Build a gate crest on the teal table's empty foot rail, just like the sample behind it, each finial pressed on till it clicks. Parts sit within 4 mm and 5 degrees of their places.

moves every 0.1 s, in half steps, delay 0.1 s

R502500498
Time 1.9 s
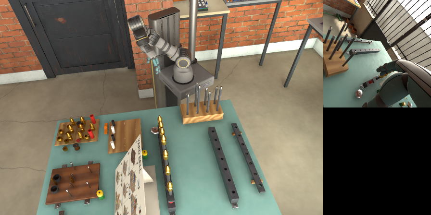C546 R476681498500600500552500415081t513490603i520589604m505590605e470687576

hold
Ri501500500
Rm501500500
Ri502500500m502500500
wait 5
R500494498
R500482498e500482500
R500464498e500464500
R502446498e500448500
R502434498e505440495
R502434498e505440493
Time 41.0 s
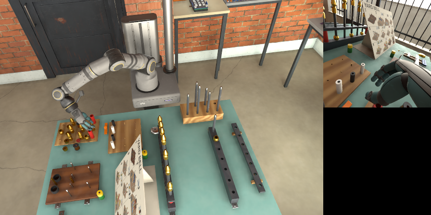C546 R391735452547587514529500404021t513522605i520556605m505556605e428671496

R476504497
R490502497500500500500
R498500498
hold
hold
hold
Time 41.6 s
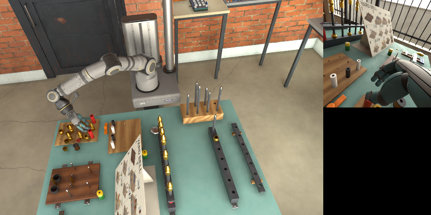C546 R388736451548587514529500404021t513522605i520556605m505556605e425674496

hold
R502500500
R504500503
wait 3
Rt500498500i500502500m500502500
Rt500494500i500506500m500506500
hold
hold
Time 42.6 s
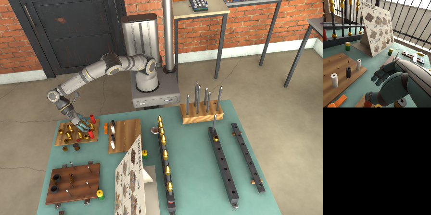C546 R388736452548587514529500404028t513519605i520560605m505560605e425673496

hold
hold
R500500498
R500510498
R500522498
R500546500
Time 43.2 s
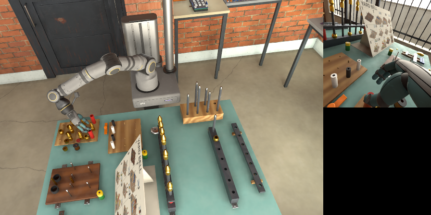C546 R388738452548587514529500404033t512517605i520562605m505562605e425674496

R498562500
R498562500
R500548498
R500526498
hold
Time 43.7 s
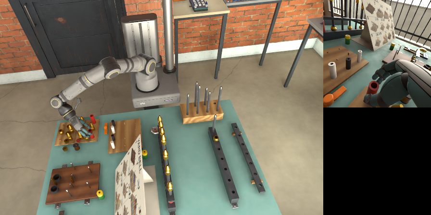C546 R388748451548587514529500404033t512517605i520562605m505562605e423679494

R500502500
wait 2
Rt500508500i500495500m500495500
Rt500513500i500489500m500489500
Ri500488500m500488500
Rt500506500i500495500m500495500
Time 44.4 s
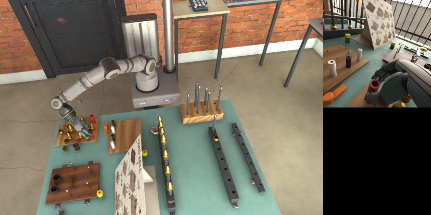C546 R388749452548587514529500404018t512525605i520555605m505555605e422679494

Rt500503499m500499500
Rt501508497i499498499m500499498
Rt501512496i499496498m500496497
Rt501512496i499494498m500494497
R500492500m500494498
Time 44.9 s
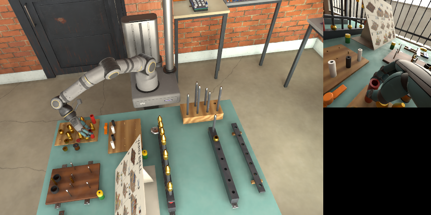C546 R388749452548587514529500404014t513527604i520554605m505554605e422679494

R500478500
R504456499
R508436499
R522432501e530462504
R538440503500498500500e540456504
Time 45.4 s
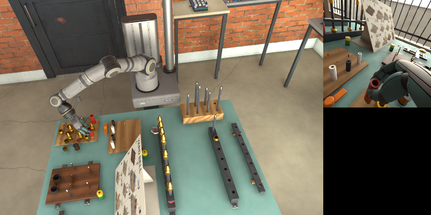C546 R388741451548587514529500404014t513527604i520554605m505554605e425674496

R562450505500496500500
R586452506500494500500
R604452508500492500500
R618448510500492500500
R623446513500492500500
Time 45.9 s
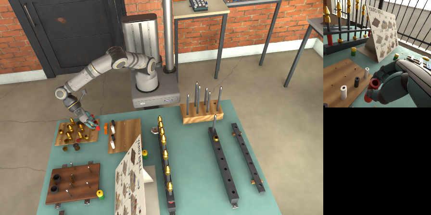C546 R404731453547587516532500405014t513527604i520554605m505554605e439660500

R628444512500492500500
R628442512500492500500
R628442512500492500500
R626442511500492500500
R626444511500492502500
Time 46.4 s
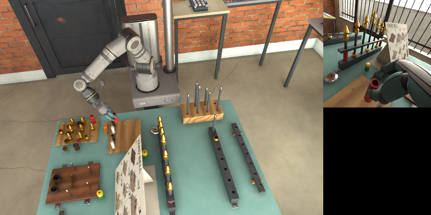C546 R430719455545587518537499407014t513527604i520554605m505554605e453646517

R626444509500492502500
R626444511498492500500
R626444511498492500500
R626444511498490500500
R626442511500490500500
